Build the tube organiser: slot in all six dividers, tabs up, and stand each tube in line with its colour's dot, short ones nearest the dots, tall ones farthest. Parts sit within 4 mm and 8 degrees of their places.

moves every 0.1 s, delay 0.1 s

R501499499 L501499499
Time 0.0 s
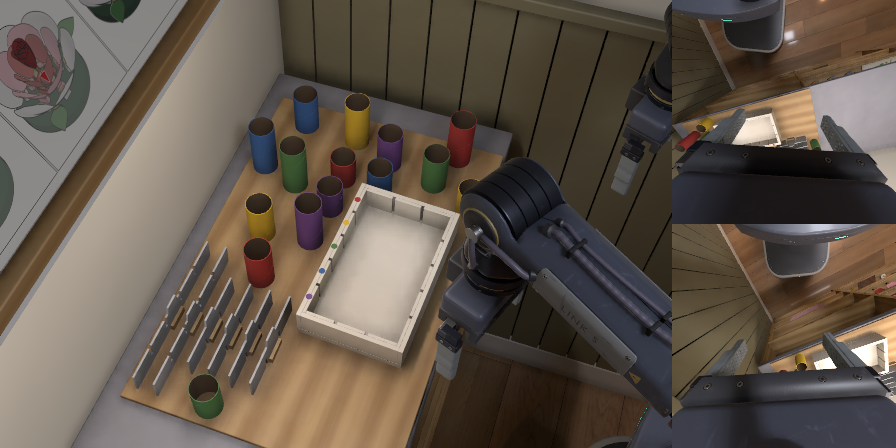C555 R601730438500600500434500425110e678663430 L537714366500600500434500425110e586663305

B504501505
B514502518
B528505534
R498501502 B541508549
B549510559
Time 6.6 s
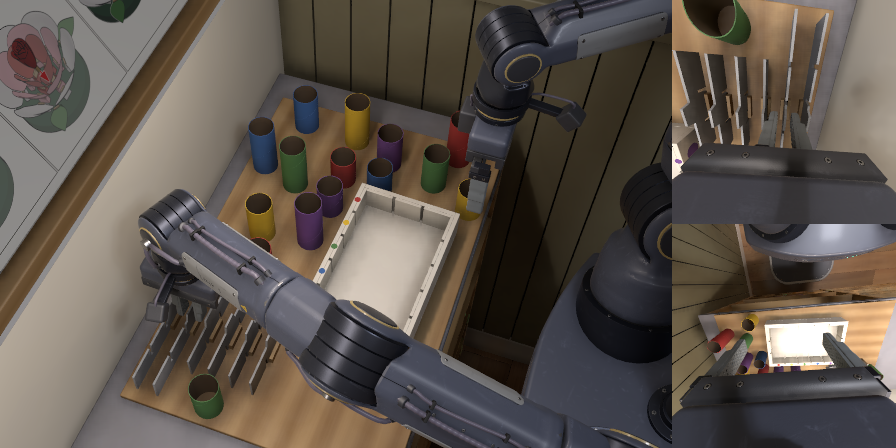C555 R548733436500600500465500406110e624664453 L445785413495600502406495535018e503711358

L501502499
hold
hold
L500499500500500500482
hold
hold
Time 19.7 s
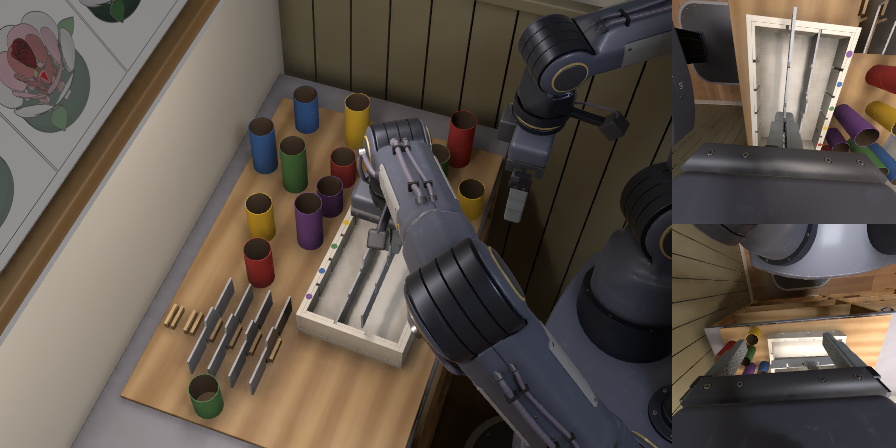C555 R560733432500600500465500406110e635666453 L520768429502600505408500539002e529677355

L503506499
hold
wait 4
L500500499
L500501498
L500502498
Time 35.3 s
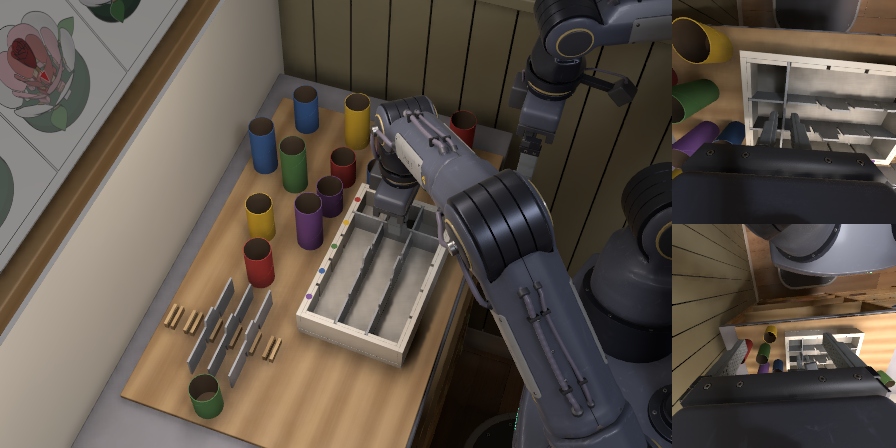C555 R565733446500600500465500406110e643669450 L521776447500600500459500409017e540684380

L487487488500510500500
L483495485500514500500
L479500482500517500500
L478501481500518500500
L478501480500518500500
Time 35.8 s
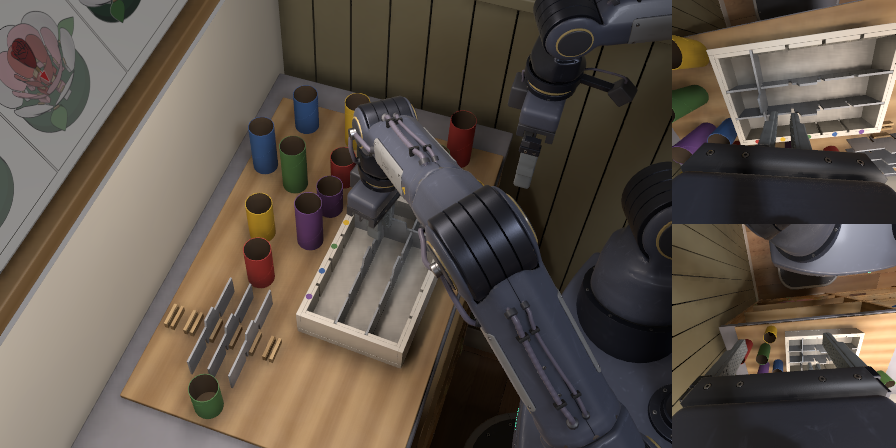C555 R565733446500600500465500406110e643668450 L510774439500600500435500424017e533683372

L478501480500518500500
L478500481500518500500
L477500481500518500500
L478501481500518500500
L478501481500518500500
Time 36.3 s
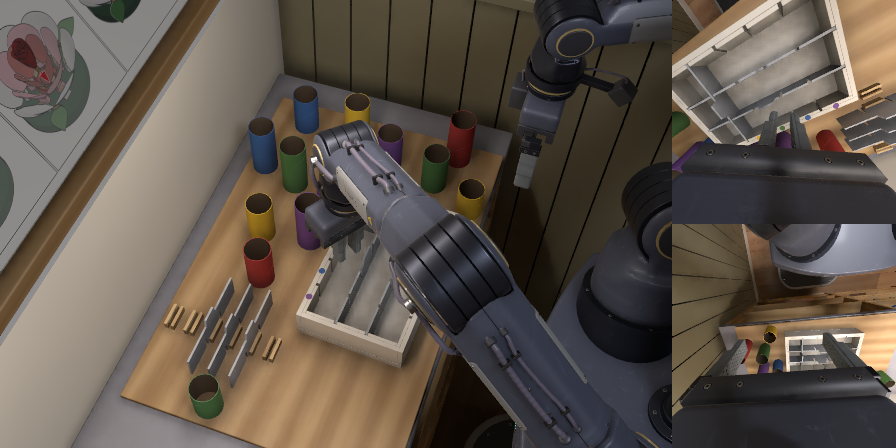C555 R565733446500600500465500406110e644669450 L499775430500600500415500447017e526683364

L478501481500518500500
L477500481500518501500
L478500481500518501500
L478500481500519500500
L478501480500519500500
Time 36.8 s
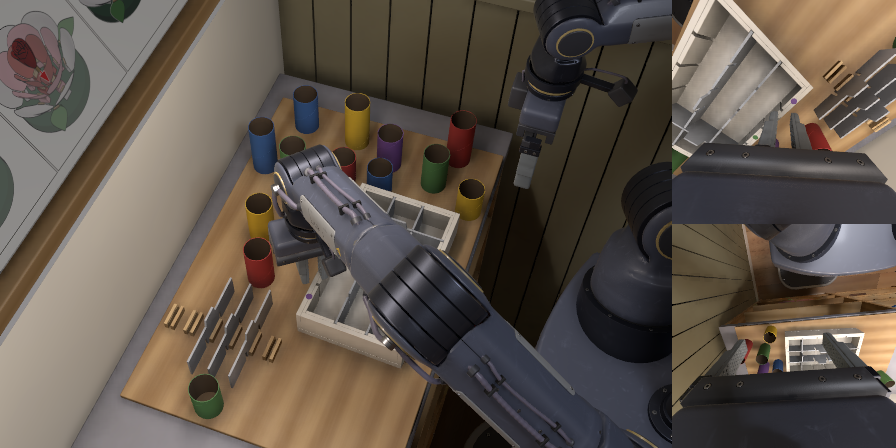C555 R565733446500600500465500406110e644669450 L487776421500600500402500479017e520685356

L478501481500518500500
L478501481500518500500
L477501481500518500500
L478501481500518500500
L478501482500518501500
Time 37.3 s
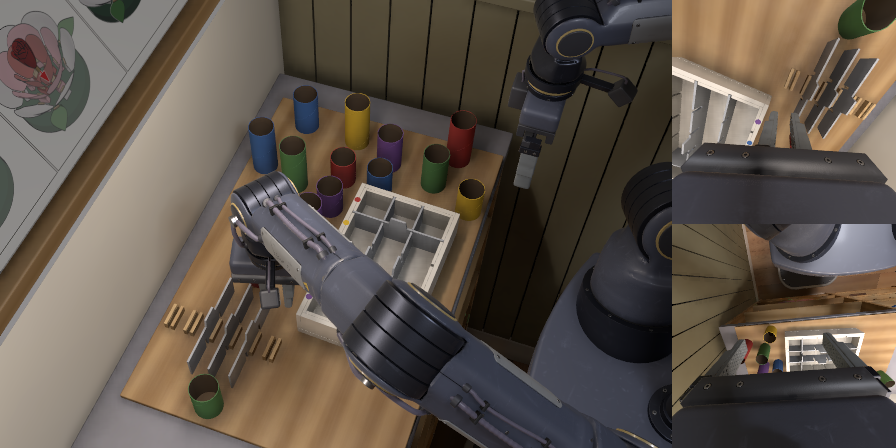C555 R565733445500600500465500406110e644669450 L474776411500600500401500513017e514689349

L481501483500516501500
L483500485500513500500
L489500490500509500500
L494500494500506500500
L498499497
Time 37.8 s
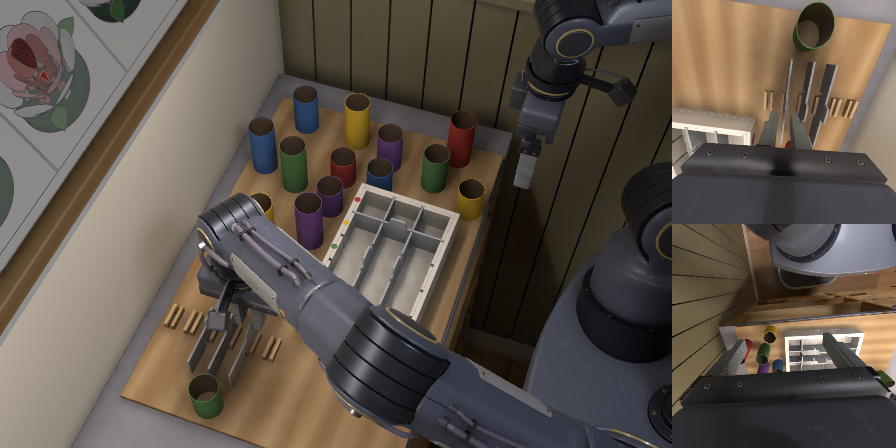C555 R565733445500600500465500406110e644669450 L467777404500600500406500535017e511691345

hold
hold
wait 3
L501509499
L501518499
L501522500
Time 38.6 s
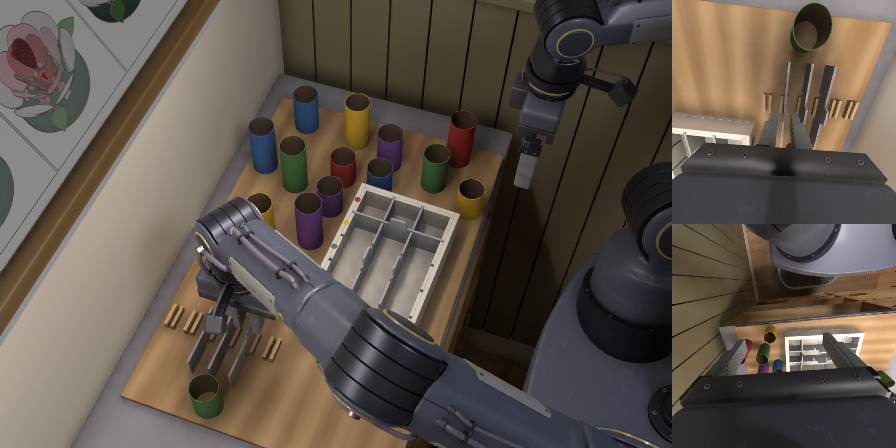C555 R565733445500600500465500406110e644669450 L467781404500600500406500535017e510693345

L501521500
L501515499
L501508499
L500503499
hold
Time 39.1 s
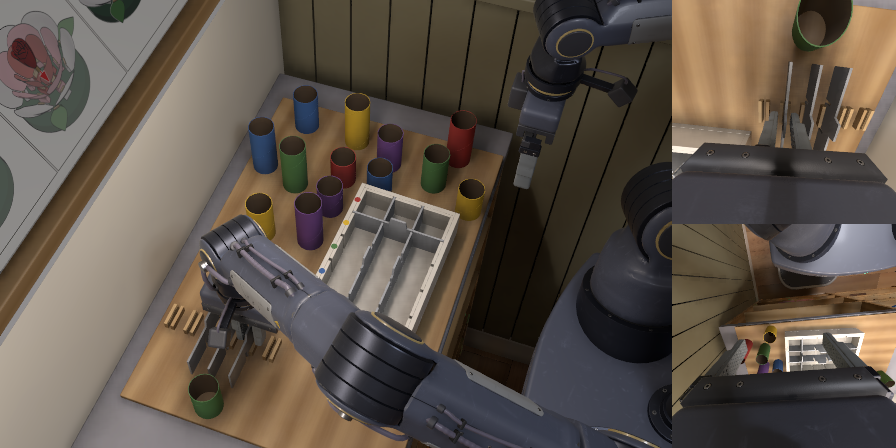C555 R565733445500600500465500406110e644669450 L467788404500600500406500535017e508696346

hold
L501499500500500500483
hold
hold
L501499499
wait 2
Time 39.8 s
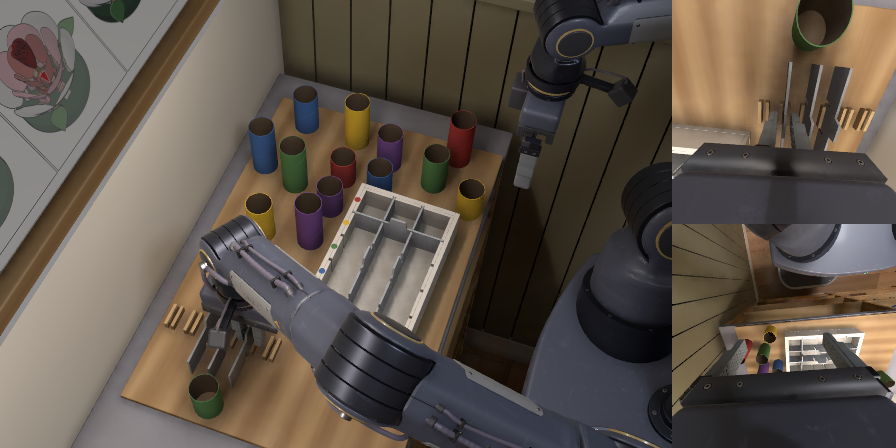C555 R565733445500600500465500406110e644669450 L467788404500600500406500535009e508696347

hold
hold
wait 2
L501491499
L501482499
L501470500
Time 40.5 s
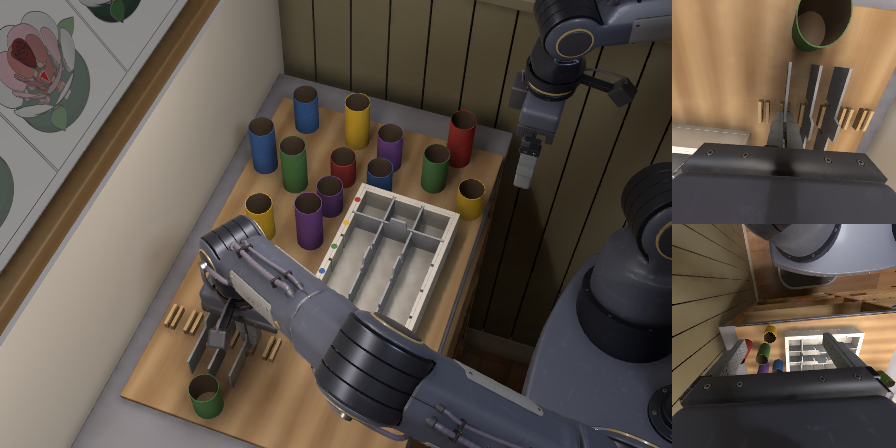C555 R565733445500600500465500406110e644669450 L466786404500600500406500535002e509694346

L501463500
L502462501500499500500
L505467502500496500500
L511479506500491500500
L516490509501487500500
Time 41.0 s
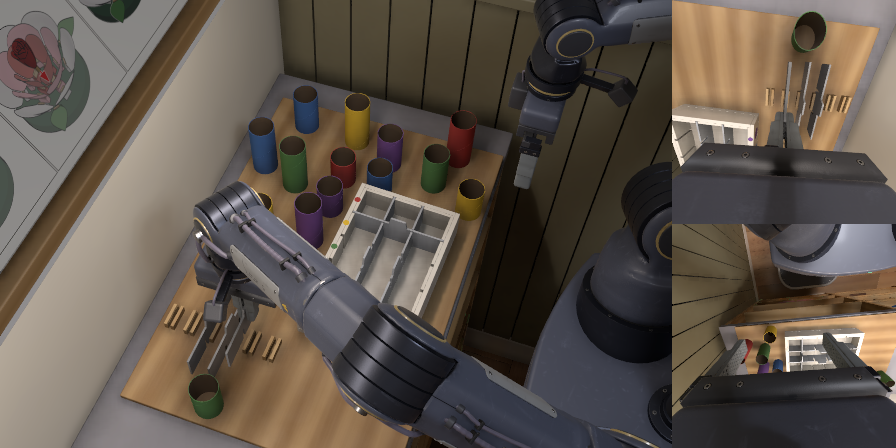C555 R565733445500600500465500406110e644669450 L469768406500600500404500528002e514687345

L520498512501484500500
L522499513501482500500
L523499514501481500500
L523499514502481500500
L523500514502481500500
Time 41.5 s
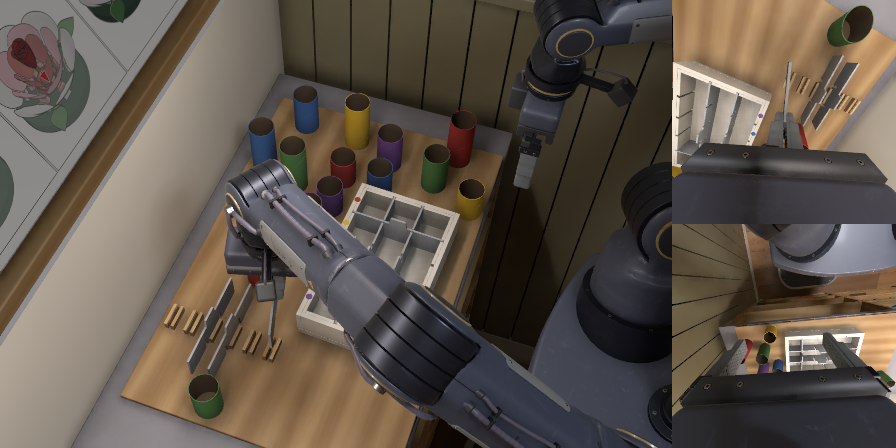C555 R565733445500600500465500406110e644669450 L480767413499600502400499495002e519683348

L523499514501481500500
L522499513501481500500
L522499513502482500500
L523500513502481500500e509495507
L523500514501481500500e509496509
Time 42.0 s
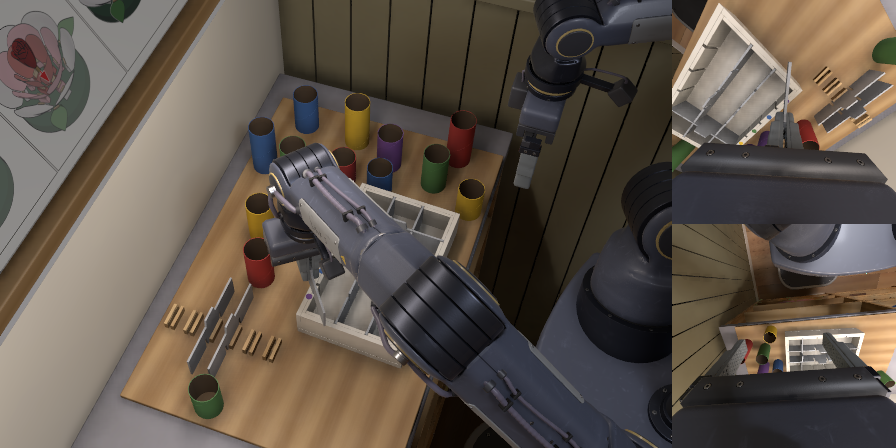C555 R565733445500600500465500406110e643669450 L492767421498600505408500461002e525679353

L524499514501481500500
L523499514501481501500
L522499513501481501500
L523500513501481501500
L522500513501481501500
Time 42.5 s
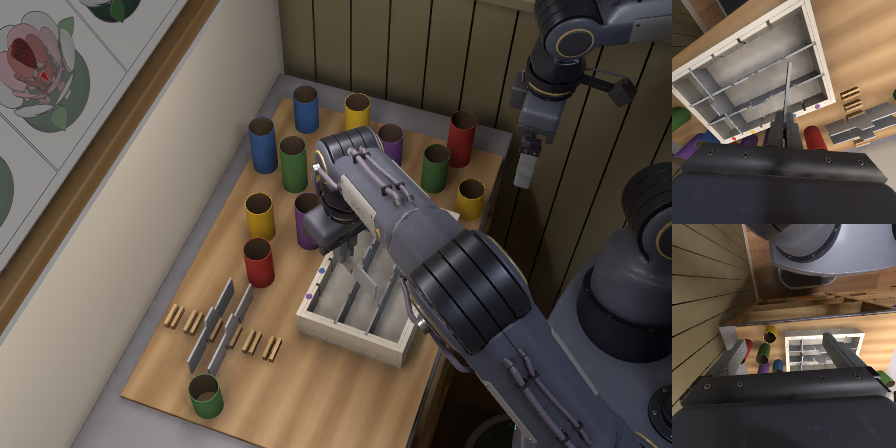C555 R565733446500600500465500406110e643669450 L503767428495600505425500434002e532676359

L522499513501481501500
L523499513501481500500
L523500513501481500500
L518502510501484501500
L514505508501488501500
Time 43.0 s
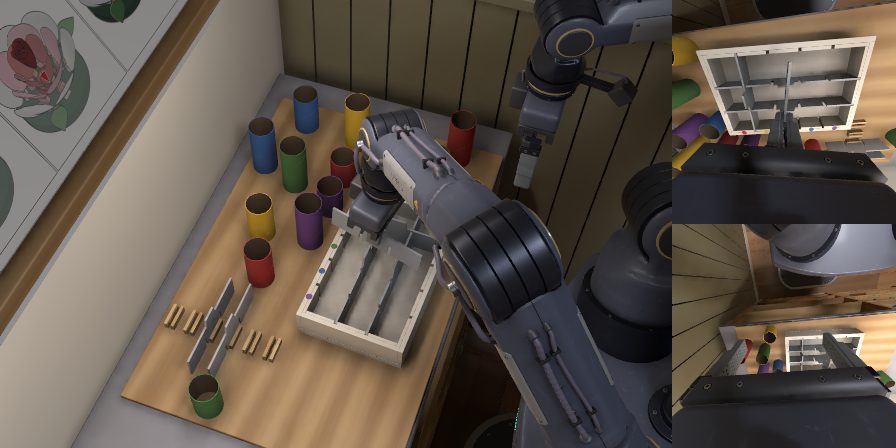C555 R565733446500600500465500406110e643669450 L515768436492600504455500411002e540675366

L509509504500493500500
L505511501500497500500
L502507499
L501502499
hold
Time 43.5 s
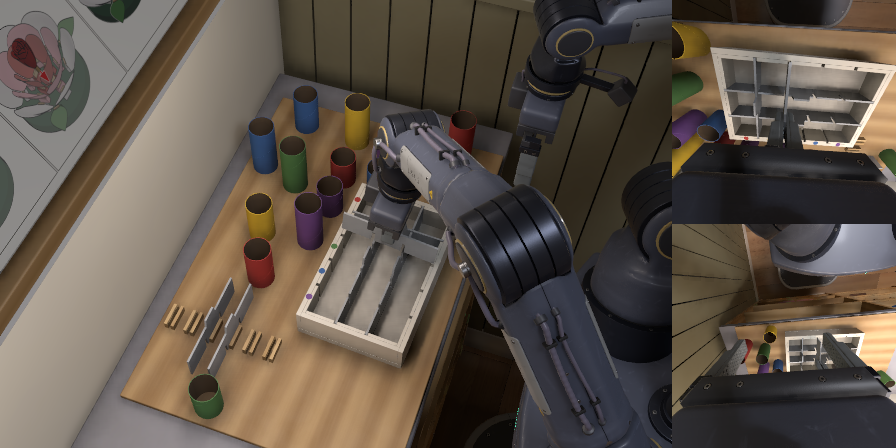C555 R565733446500600500465500406110e643668450 L518772437491600504461500408002e541676369

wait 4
L500500499
L500503499
L500505499
L501505498
L502504498
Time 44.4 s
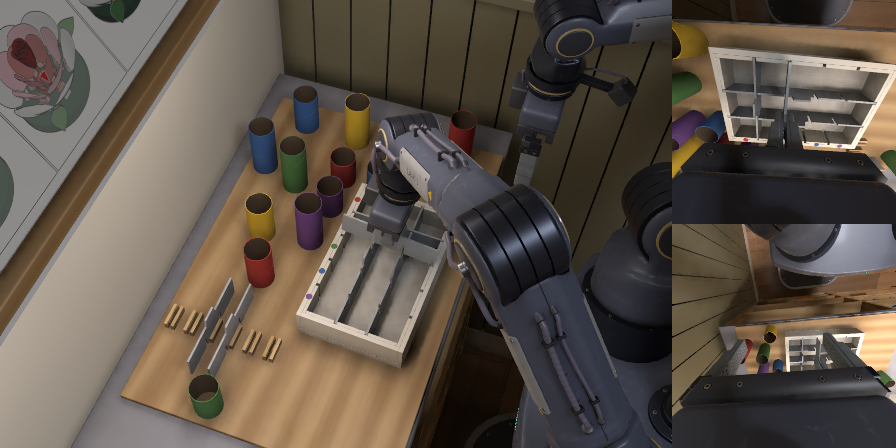C555 R565733446500600500465500406110e643668450 L517774437491600503461500408002e541676370

L502504498
L501505499499500499500
L501505499499500497500
L501505499498500495500
L501505499498500496500
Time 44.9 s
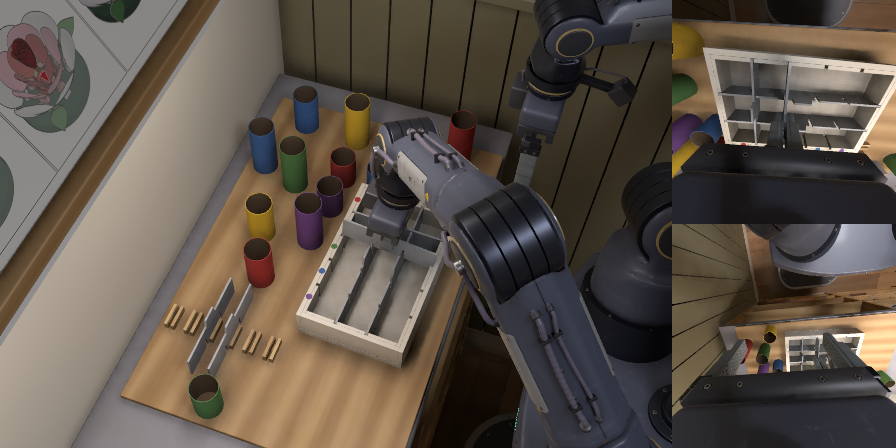C555 R565733446500600500465500406110e643669450 L517776437494600502461500408002e539678371

L501505499499500496500
L501505499499500497500
L500505499
L500505499500500499500
L500505499
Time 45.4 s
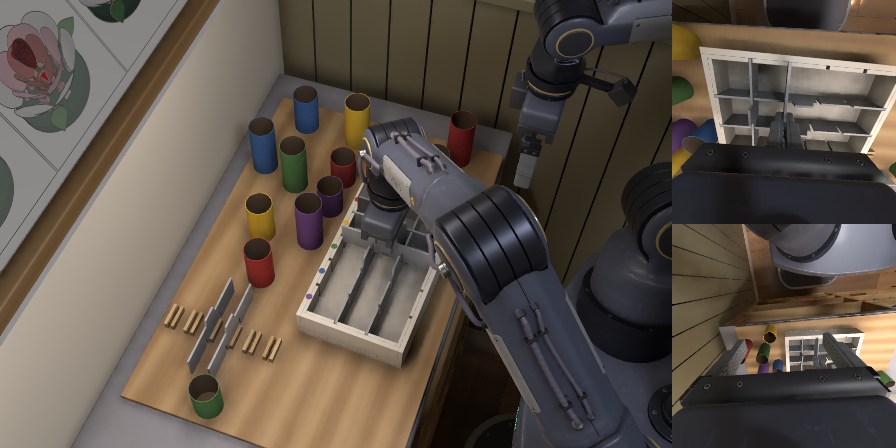C555 R565733446500600500465500406110e644669450 L517780437500600500461500408002e536681373

L501505499
L501505499
L501505499
L501505499
L501505499
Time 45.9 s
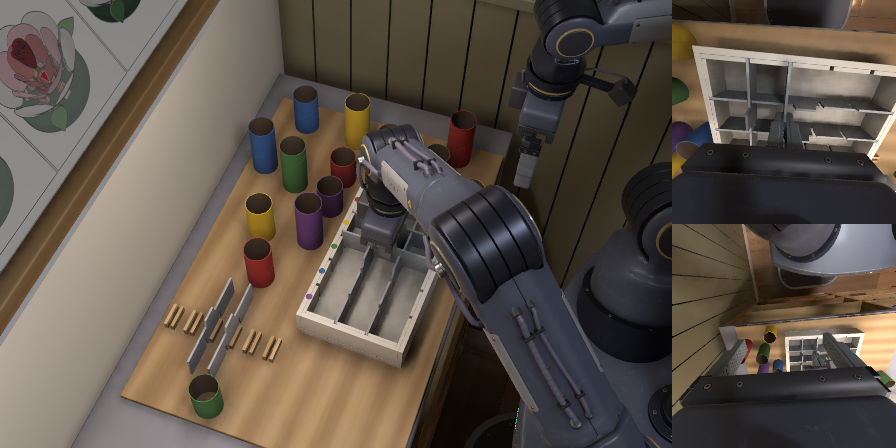C555 R565733446500600500465500406110e643669450 L517783437500600500461500408002e536682374

L501505499
L501505499500500500515
hold
hold
hold
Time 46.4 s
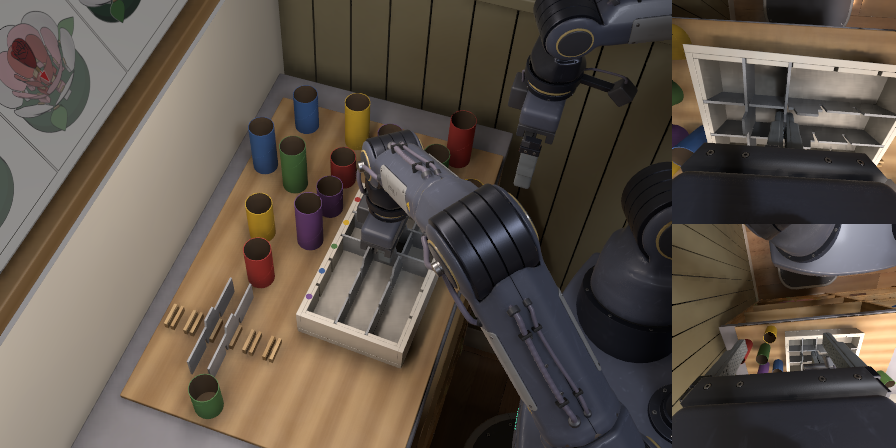C555 R565733446500600500465500406110e643669450 L517785437500600500461500408016e536683375

L500500499
hold
hold
hold
hold
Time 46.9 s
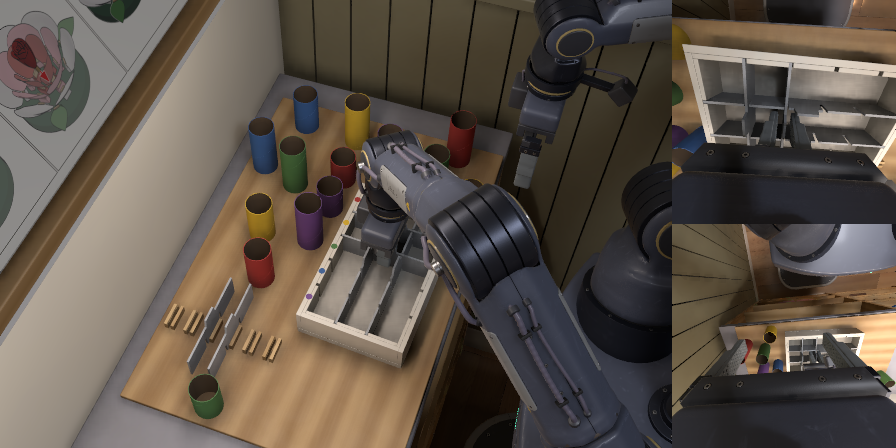C555 R565733446500600500465500406110e643669450 L517785437500600500461500408017e535683375

L500487499
L500475499
L498471498500503500500
L494477495500506500500
L487486492500510500500
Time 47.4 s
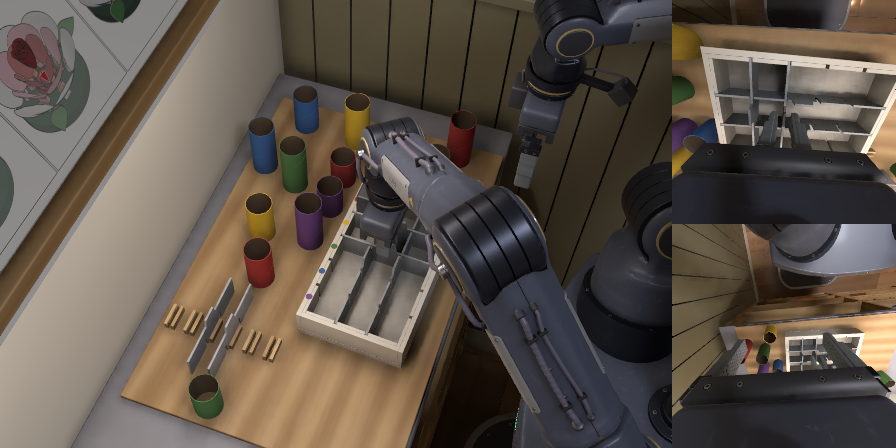C555 R565733446500600500465500406110e643669450 L516776437500600500458500409017e536679370

L481496489500513500500
L478500487500516500500
L477501486500518500500
L477501486500519501500
L477501486500519500500
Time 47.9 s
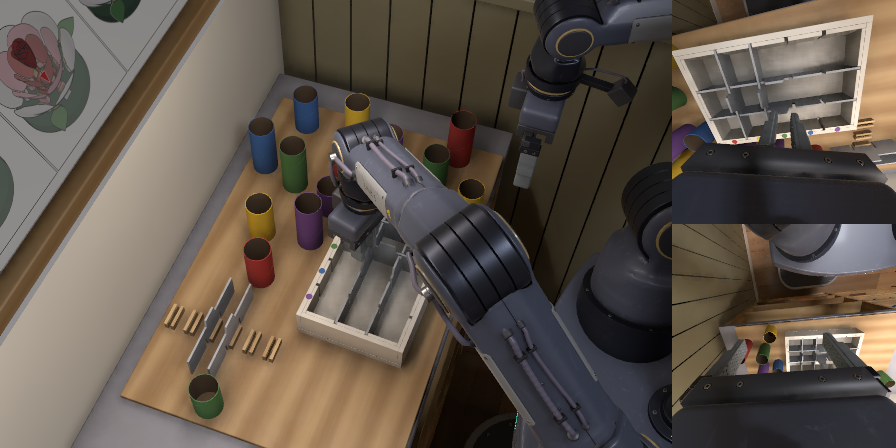C555 R565733446500600500465500406110e643669450 L505774431500600500435500424017e530681365

L477501487500518500500
L476501487500518500500
L477501487500518500500
L476501486500518500500
L477500486501518501500
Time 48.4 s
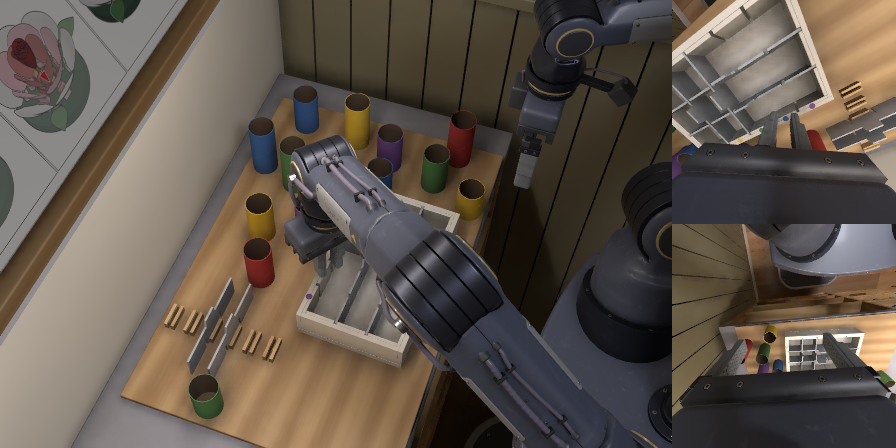C555 R565733446500600500465500406110e644669450 L492775425500600500413500450017e522684359

L476500486500518501500
L476500487500518500500
L476501487500518500500
L477501486500518500500
L477501486500519500500
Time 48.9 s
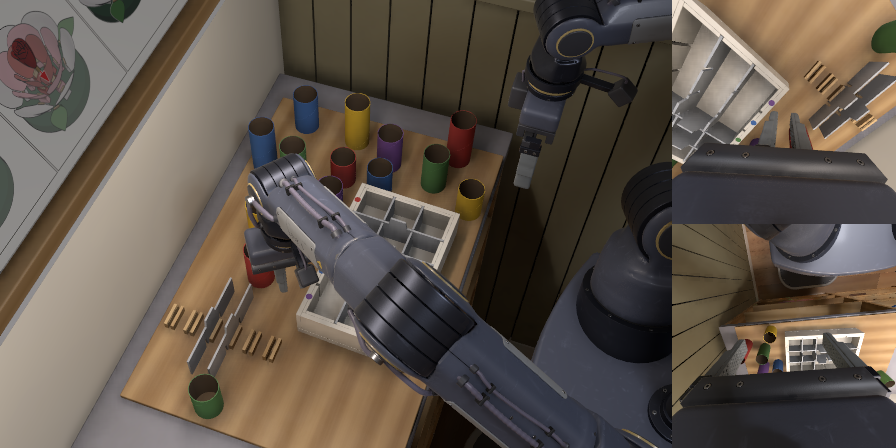C555 R565733445500600500465500406110e644669450 L478776417500600500401500486017e516688354

L477501487500519500500
L477501487500518501500
L476501487500518501500
L477501487500517500500
L479501488500516500500
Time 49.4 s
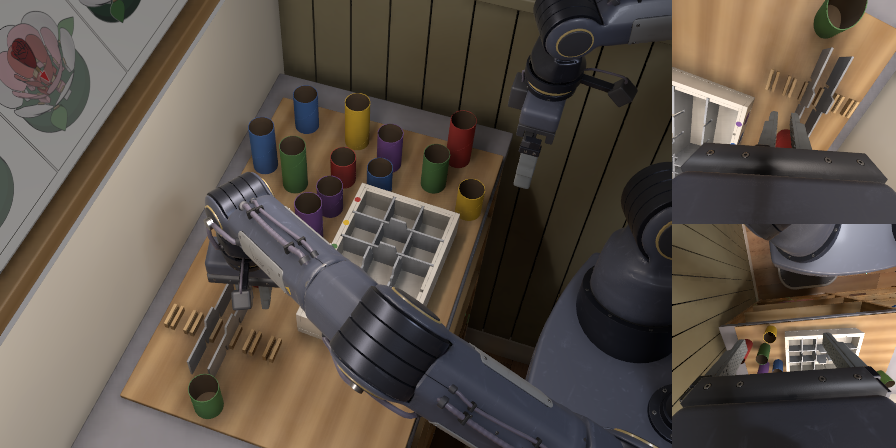C555 R565733445500600500465500406110e644669450 L466777411500600500401500517017e510694351

L483500490500514500500
L488500493500510500500
L493500495500506500500
hold
hold
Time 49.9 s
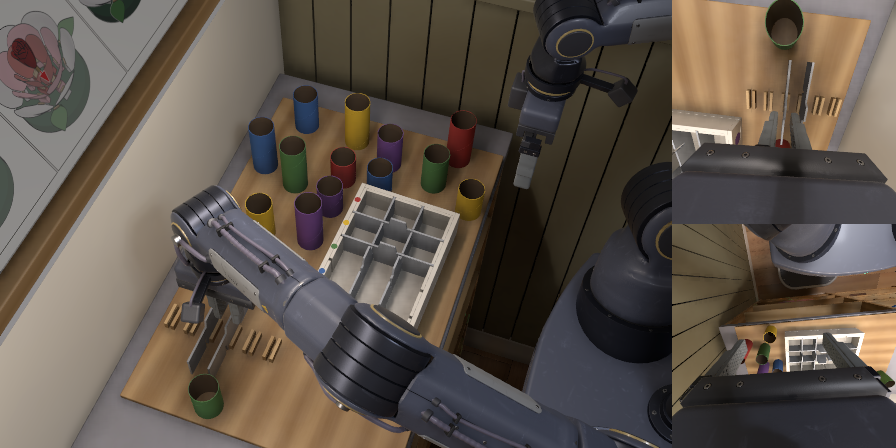C555 R565733445500600500465500406110e644669450 L459777407501600500406501535017e507697349

hold
hold
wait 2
L501508499
L501517499
L501522499
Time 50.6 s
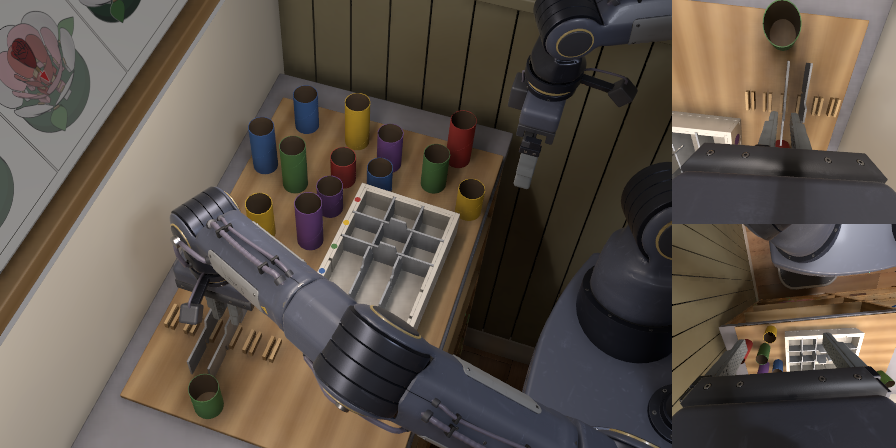C555 R565733445500600500465500406110e644669450 L459780407500600500406500535017e507698349

L501521499
L501516499
L501508499
L501503500
hold
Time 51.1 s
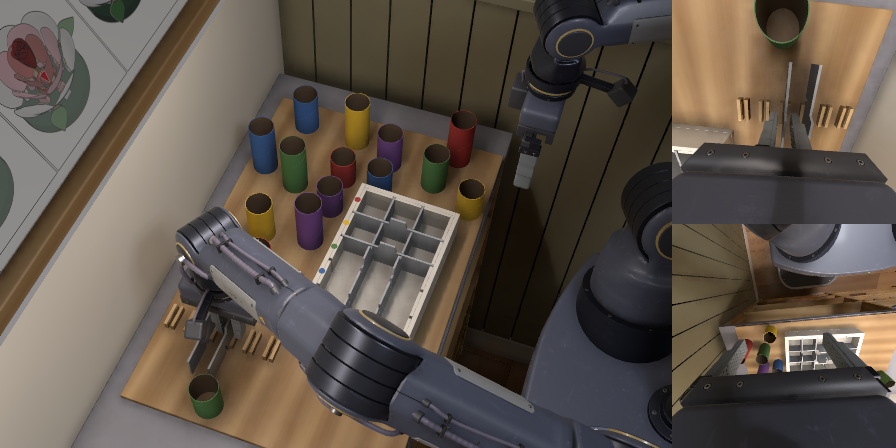C555 R565733445500600500465500406110e644669450 L459788407500600500406500535017e505701350

hold
L501499499501500501483
hold
L500499499500500500500
hold
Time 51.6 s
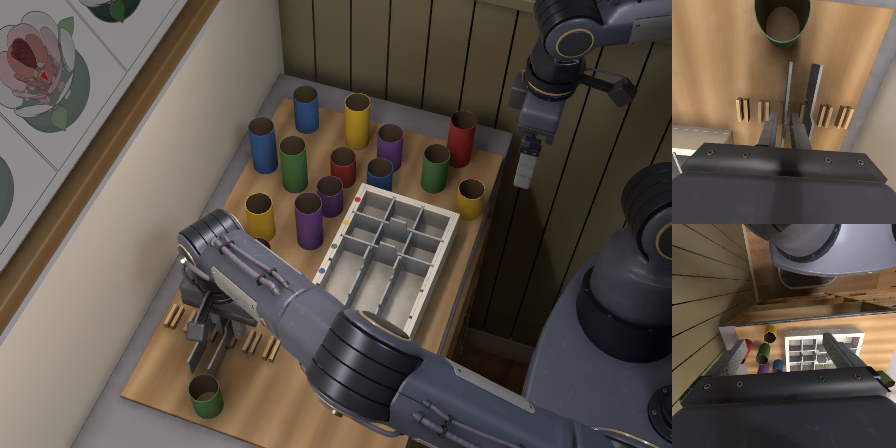C555 R565733445500600500465500406110e644669450 L459788407500600500406499535015e505701350

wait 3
L501499499
hold
hold
L501491499e500499497
L501482500e502496496
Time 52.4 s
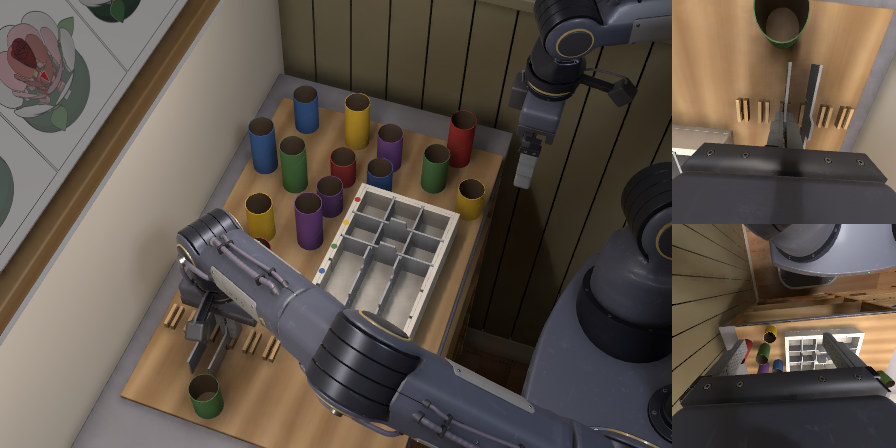C555 R565733445500600500465500406110e644669450 L459787407500600500406500535002e505701349

L503471500500498500500
L505463501500496500500
L510458503500493500500
L516460505501488500500
L520470506501484500500
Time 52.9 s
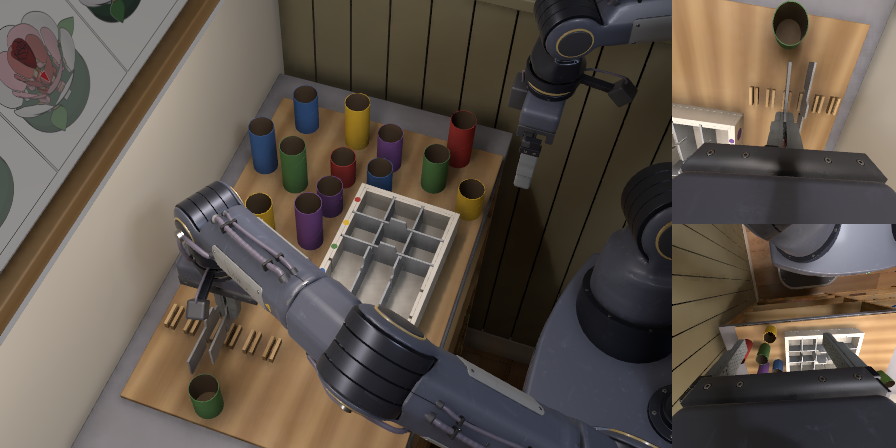C555 R565733445500600500465500406110e644669450 L462770408500600501404499527002e511692348

L523482507501482499500
L524492508501481499500
L524497508501481500500
L524500508501481500500
L524501507502482500500
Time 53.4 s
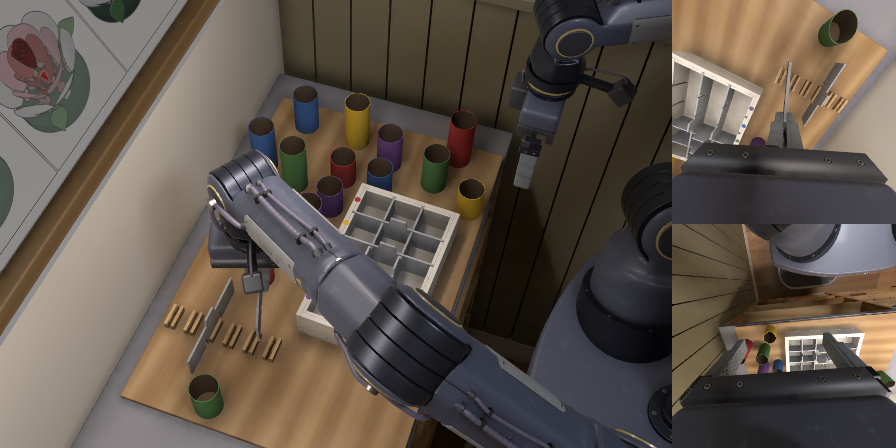C555 R565733445500600500465500406110e644669450 L474764412499600502400499493002e517685348

L524500507502481500500
L524500507501481500500
L524500508501481500500
L523500508501482500500
L523500507501482500500
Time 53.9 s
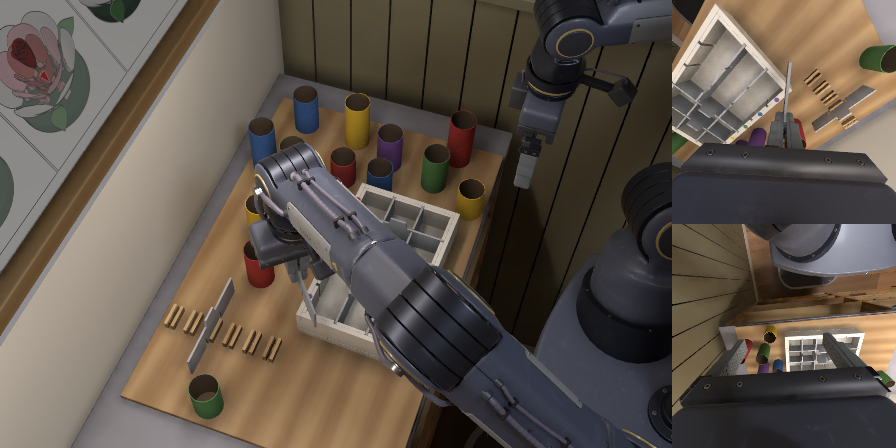C555 R565733445500600500465500406110e644669450 L486764417498600504409500459002e524679350

L523500507501481501500
L523500507501481501500
L523500507501482501500
L524500507501482501500
L524500507501481500500
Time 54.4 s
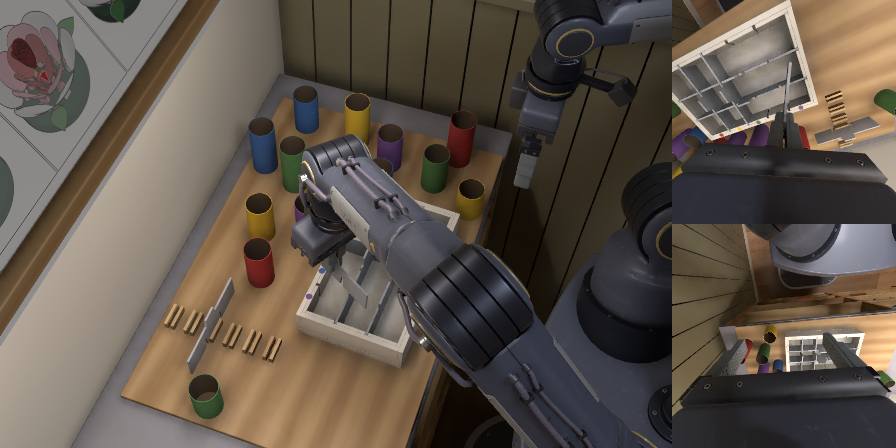C555 R565733445500600500465500406110e643669450 L499765421494600505428499430002e532674353

L523502507501481500500
L523505507501481501500
L522509506501483501500
L518512505501486501500
L511513503500491500500
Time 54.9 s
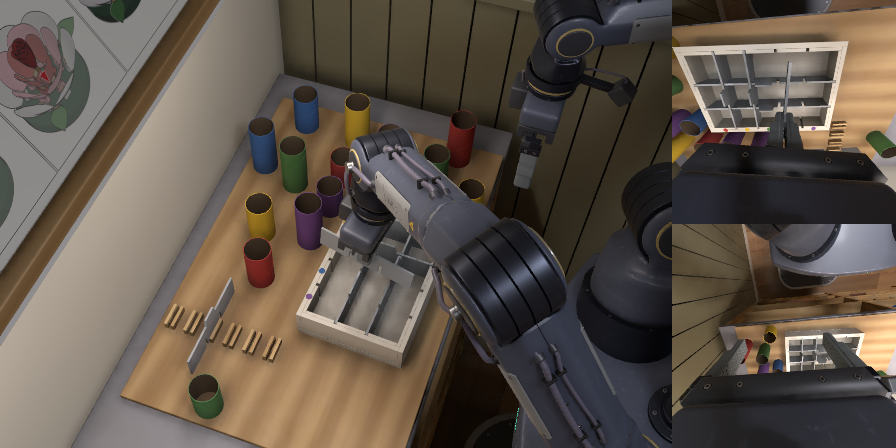C555 R565733446500600500465500406110e643669450 L510768425492600504455500410002e539672358

L506511500500496500500
L503506500
hold
hold
hold
hold
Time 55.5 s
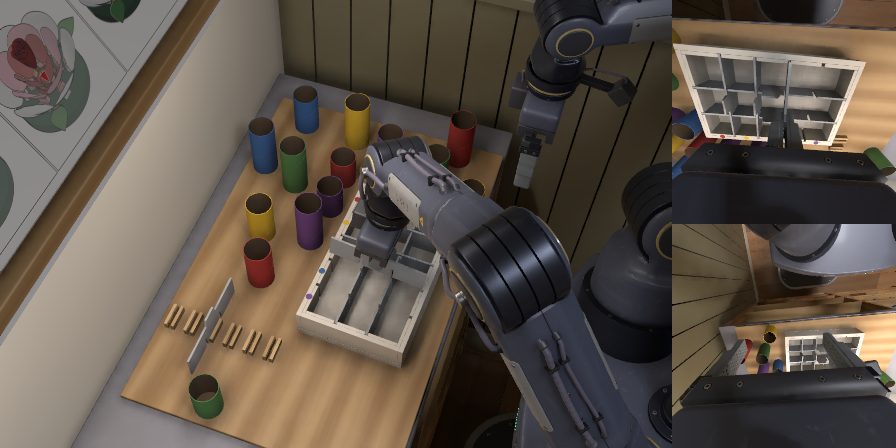C555 R565733446500600500465500406110e643669450 L513772426491600504461500408002e539673360

hold
L500499498500499500500
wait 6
L501501499
L501503499
L500505499
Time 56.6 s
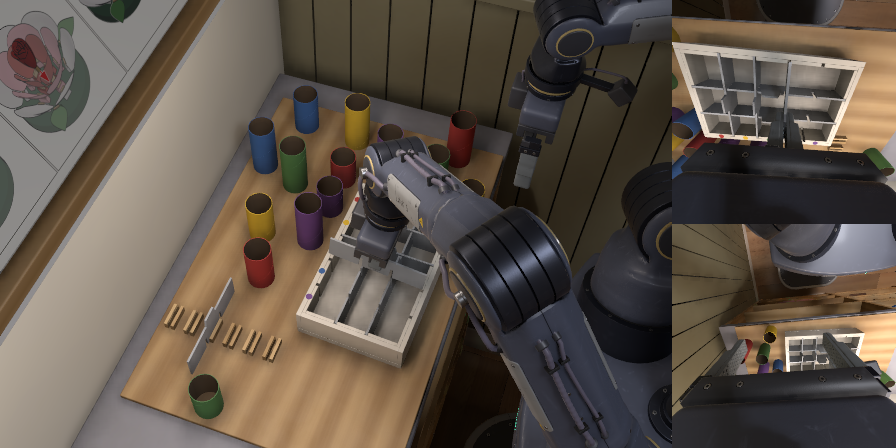C555 R565733446500600500465500406110e643669450 L513773426491600503462500408002e539673361

L501505499
L502505499
L502504499
L501505499499500499500
L500505499499500497500
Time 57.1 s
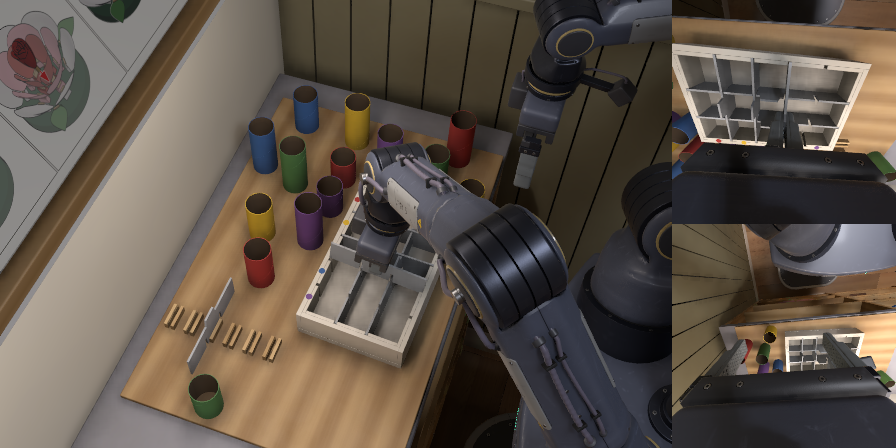C555 R565733446500600500465500406110e643669450 L513776426492600503461499408002e538674362

L500505499499500496500
L500504499499500496500
L500504499499500496500
L500505500499500497500
L500505500
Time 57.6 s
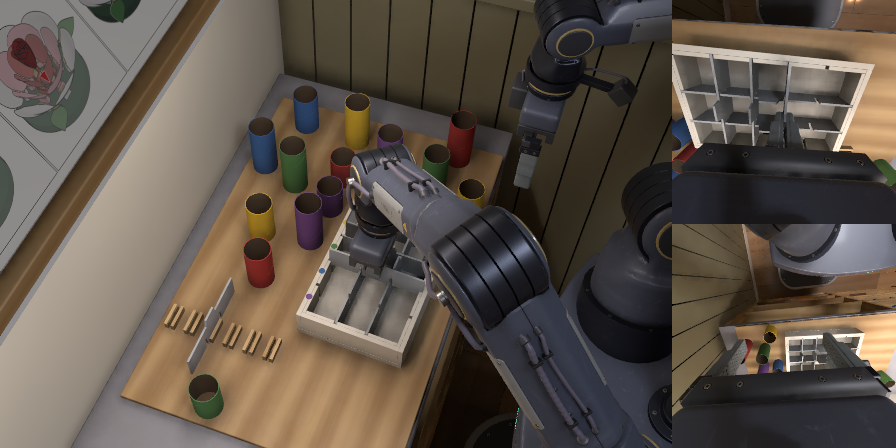C555 R565733446500600500465500406110e643669450 L512779426499600500461500408002e534677364

L500505499
L500505499500500500500
L500505499
L500505499
L501505499
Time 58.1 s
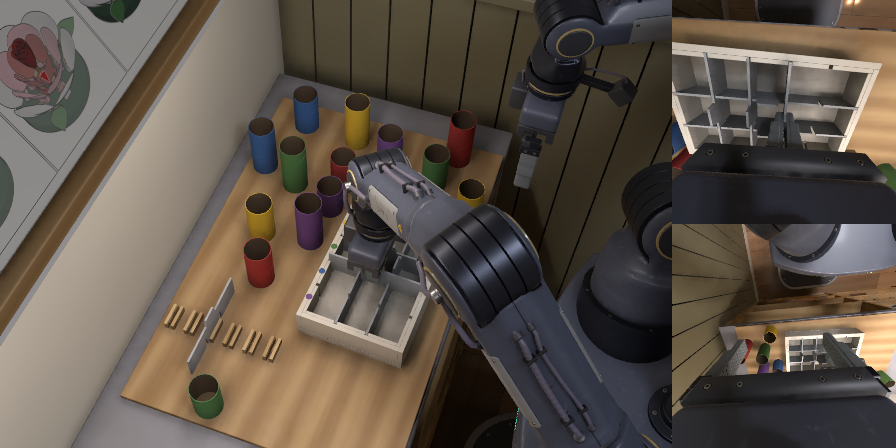C555 R565733446500600500465500406110e643669450 L512782426499600500461500408002e533678365

L501505499
L501505499
L501505499
L500505499500500500515
hold
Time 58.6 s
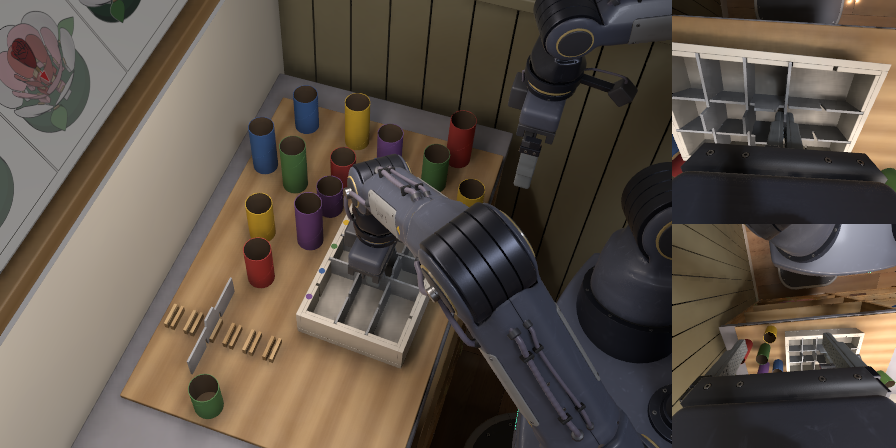C555 R565733446500600500465500406110e643669450 L512785426499600500461499408002e533680366

hold
hold
hold
hold
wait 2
L501487499e499496493
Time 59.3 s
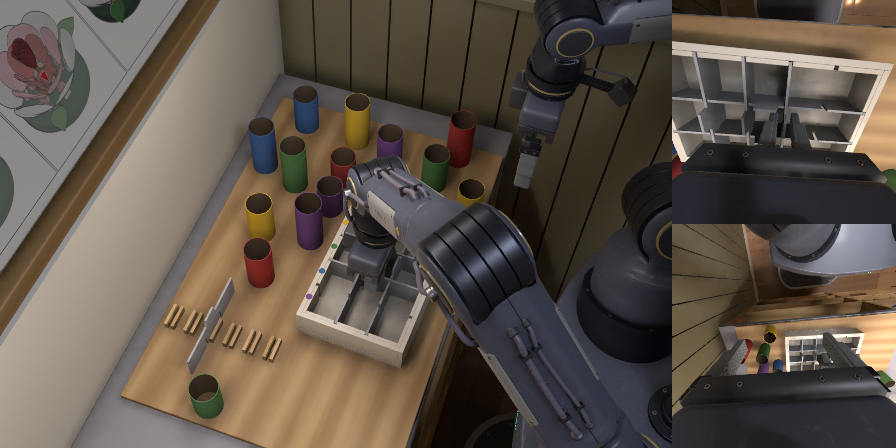C555 R565733446500600500465500406110e643669450 L512785426499600500461499408017e533680366

L501476499
L497472498500502500500
L493477497500506500500
L486486495500510500500
L481495493500514500500
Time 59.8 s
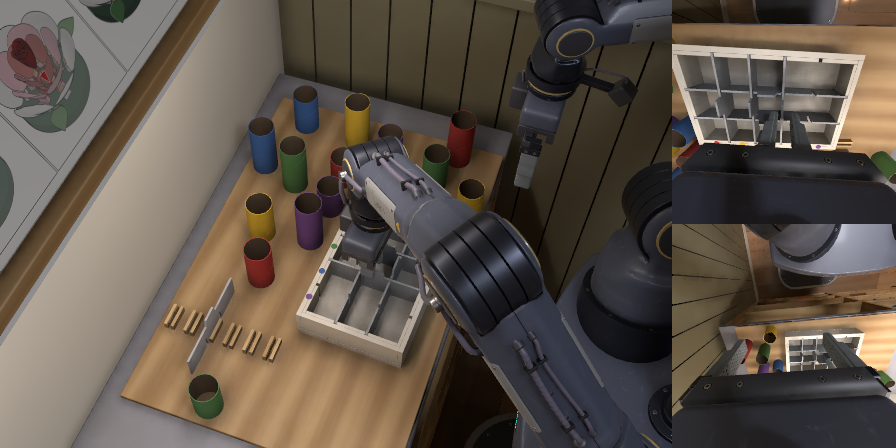C555 R565733446500600500465500406110e643668450 L508774425499600500452500413017e532677361

L477500493500517500500
L476501492500518500500
L476501492500518500500
L475501492500518500500
L475501492500518500500
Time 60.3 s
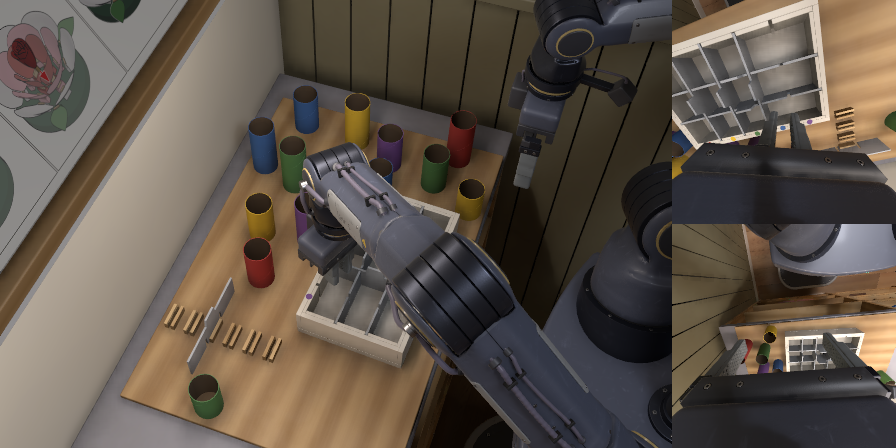C555 R565733446500600500465500406110e644668450 L494775421500600500425500433017e525681358

L475501492500518500500
L476501493500518500500
L476501493500518501500
L475500492501518501500
L475501492500518500500
